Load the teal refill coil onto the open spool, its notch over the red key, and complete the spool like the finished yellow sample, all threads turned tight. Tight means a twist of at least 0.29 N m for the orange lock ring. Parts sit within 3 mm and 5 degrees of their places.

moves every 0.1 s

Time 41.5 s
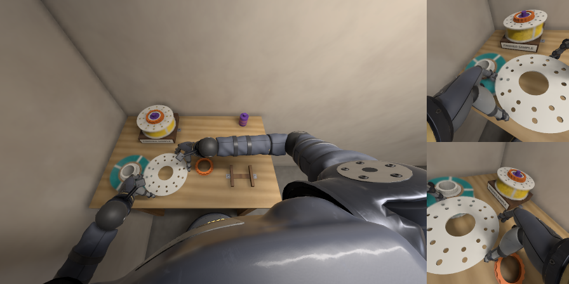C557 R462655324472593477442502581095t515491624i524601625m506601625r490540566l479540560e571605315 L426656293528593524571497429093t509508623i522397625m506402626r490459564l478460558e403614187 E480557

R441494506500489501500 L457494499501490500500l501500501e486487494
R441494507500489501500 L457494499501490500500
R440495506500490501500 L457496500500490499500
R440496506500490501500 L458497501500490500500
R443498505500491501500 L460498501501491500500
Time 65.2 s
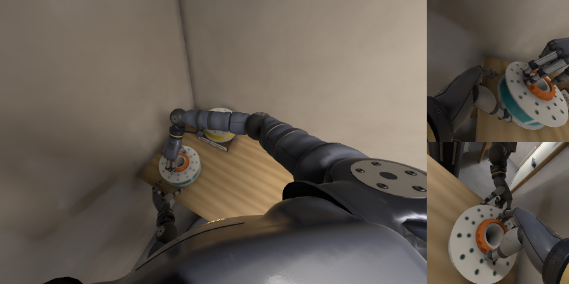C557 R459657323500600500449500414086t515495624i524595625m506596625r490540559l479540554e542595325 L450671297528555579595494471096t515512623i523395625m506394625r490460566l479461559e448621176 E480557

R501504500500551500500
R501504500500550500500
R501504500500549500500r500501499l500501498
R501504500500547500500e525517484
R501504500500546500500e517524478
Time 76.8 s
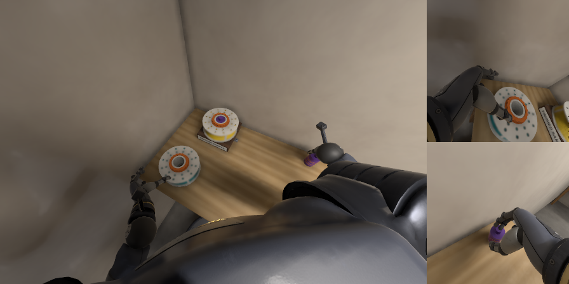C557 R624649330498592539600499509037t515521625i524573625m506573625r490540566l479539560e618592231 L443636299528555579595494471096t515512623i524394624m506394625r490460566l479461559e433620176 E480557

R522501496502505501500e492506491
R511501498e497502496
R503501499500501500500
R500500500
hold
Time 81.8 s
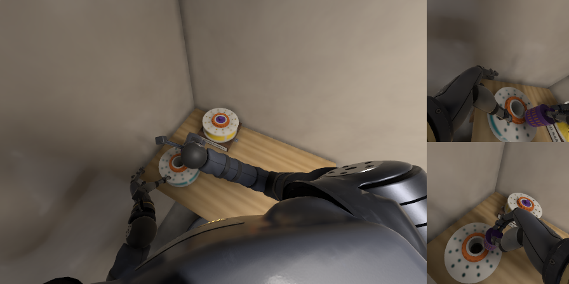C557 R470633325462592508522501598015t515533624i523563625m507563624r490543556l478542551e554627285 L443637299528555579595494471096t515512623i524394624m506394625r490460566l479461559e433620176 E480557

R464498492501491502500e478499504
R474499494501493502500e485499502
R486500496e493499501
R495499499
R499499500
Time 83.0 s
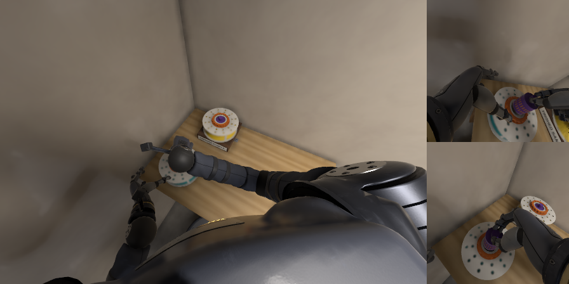C557 R460635322462592506514500599015t515533624i523563625m507563624r490543556l478542551e547627286 L443636299528555579595494471096t515512623i524394624m506394625r490460566l479461559e433620176 E480557

R500508499
R500509499
R500508500
R500507500
R500506500
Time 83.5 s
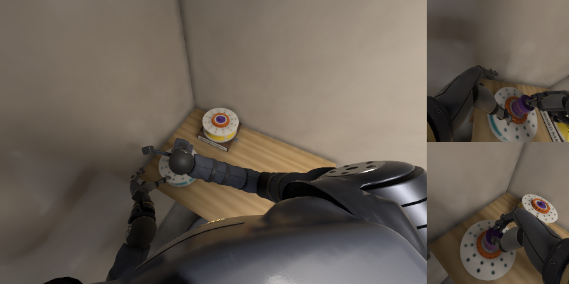C557 R459639322462593506514499599015t515533624i523563625m507563624r490543556l478542551e548628285 L443636299528555579595494471096t515512623i524394624m506394625r490460566l479461559e433620176 E480557

hold
R500502500
hold
hold
hold
R500503500
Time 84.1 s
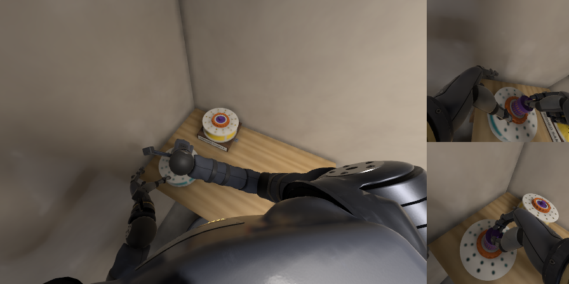C557 R460640322463593506513499599015t515533624i523563625m507563624r490543556l478542551e548628285 L443636299528555579595494471096t515512623i524394624m506394625r490460566l479461559e433620176 E480557

R500505500
R500507500
R500507500
R500506500
R500505500
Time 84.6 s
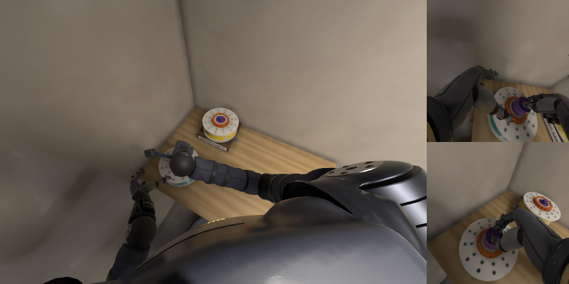C557 R460643322463593506513499599015t515533624i523563625m507563624r490543556l478542551e549628284 L443636299528555579595494471096t515512623i524394624m506394625r490460566l479461559e433620176 E480557

hold
hold
hold
R500509500
R500518500
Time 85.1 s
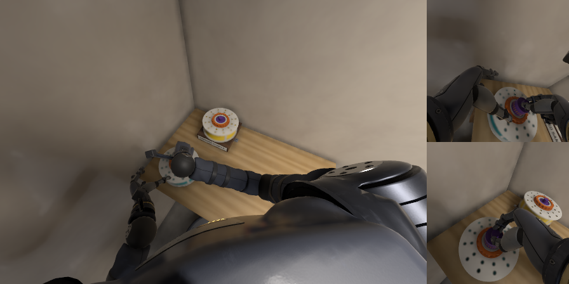C557 R460646322462593506514499599015t515533624i523563625m507563624r490543556l478542551e550628283 L443636299528555579595494471096t515512623i524394624m506394625r490460566l479461559e433620176 E480557

R500524500e507501498
R500525500
R500522500
R500517500
R500513500
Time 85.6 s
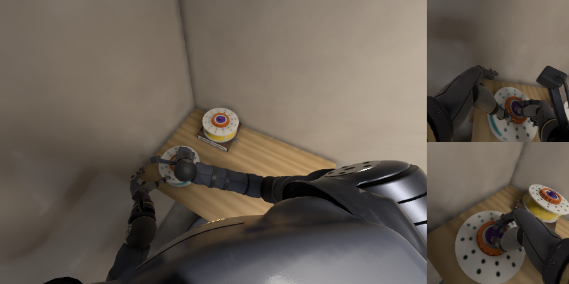C557 R459656322462592506514499599015t515533624i523563625m507563624r490543556l478542551e552629282 L443636299528555579595494471096t515512623i524394624m506394625r490460566l479461559e433620176 E480557

R500510500t501510497i499494498m499496499
R500508499t500504499i500498500m500499500
R500508500t500499500i500501500m500501500
Rt499498500i500502500m500503500
R500504500t500497500i500503500m500504501
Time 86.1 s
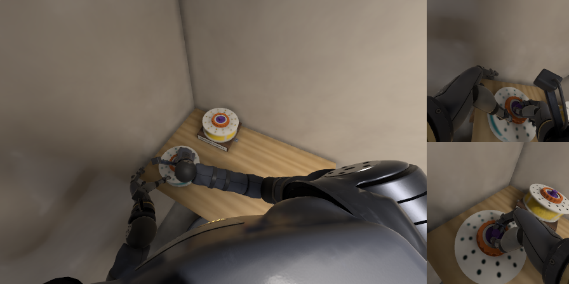C557 R459657323462592506513499599018t515531624i523565625m507563622r490543556l478542551e553629281 L443636299528555579595494471096t515512623i524394624m506394625r490460566l479461559e433620176 E480557

R500495499t500497500i500504500m500506502
R500485499t500495500i500504500m500507502
R499472500t500487500i500512500m500515501r500498503l500499501e494497507
R501466500t500479501i500519501m500520501r500498507l501498505e493496510
R507465501t500473501i500525501m500525501r500500505l500498504
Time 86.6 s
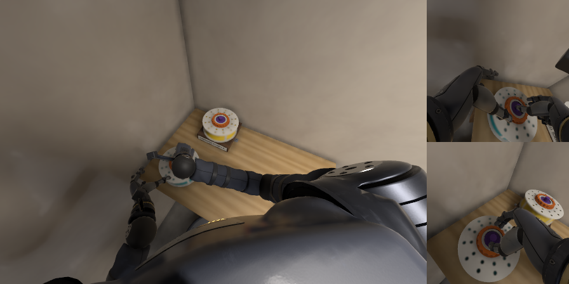C557 R460645322462593506514499599053t515514625i523582626m507582625r490541560l478540553e551628283 L443636299528555579595494471096t515512623i524394624m506394625r490460566l479461559e433620176 E480557

R516469500t500479500i500518500r500499503l501498506
R530473501r500500502
R541478501l501500504
R544483501i500501500r500500502l500500502e536496503
R541487500r500500502e536494502
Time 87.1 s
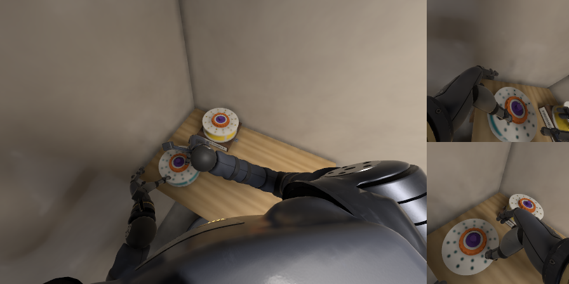C557 R478633323462592506513499599083t515498624i524596625m507596626r490541564l479539559e562627285 L443636299528555579595494471096t515512623i524394624m506394625r490460566l479461559e433620176 E480557

R534491501l500500501e531494500
R525494501r500500502
R514497500
hold
hold
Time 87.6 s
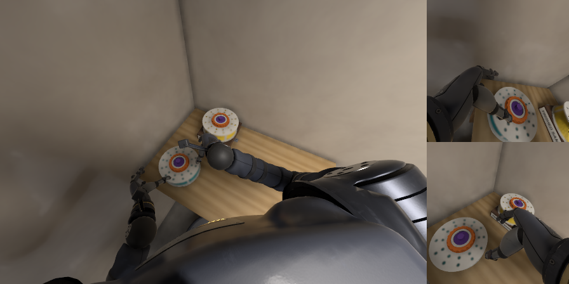C557 R487631323462593506513500599083t515498624i524596626m507596626r490541566l479539560e573625284 L443636299528555579595494471096t515512623i524394624m506394625r490460566l479461559e433620176 E480557

hold
hold
hold
hold
hold
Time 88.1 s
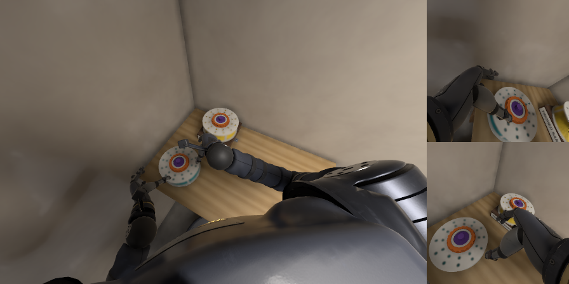C557 R487631323463593506513500599083t515498624i524596626m507596626r490541566l479539560e572625285 L443636299528555579595494471096t515512623i524394624m506394625r490460566l479461559e433620176 E480557

hold
hold
hold
hold
hold
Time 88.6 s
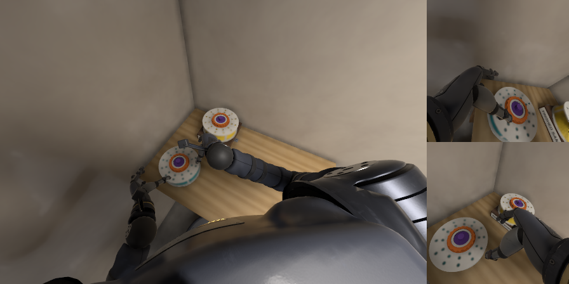C557 R487631323463593506513500599083t515498624i524596626m507596626r490541566l479539560e572625285 L443636299528555579595494471096t515512623i524394624m506394625r490460566l479461559e433620176 E480557

done
